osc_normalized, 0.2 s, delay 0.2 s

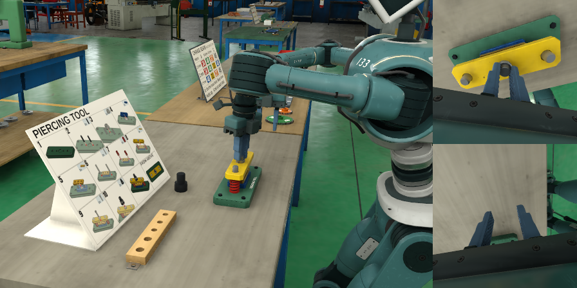R 378 -261 116, -1 0 -100, -100 -1 1, 40. L 418 -1 104, 4 -1 -100, -50 -87 -1, 17. Base. Camera 205 1199 574, 22 -92 -34, -97 -24 3

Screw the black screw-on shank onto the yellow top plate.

[0.000, 0.000, 0.000, 0.000, 0.000, 0.000, 0.27, 0.000, 0.000, 0.000, 0.000, 0.000, 0.000, 0.46, 0.000, 0.000, 0.000]
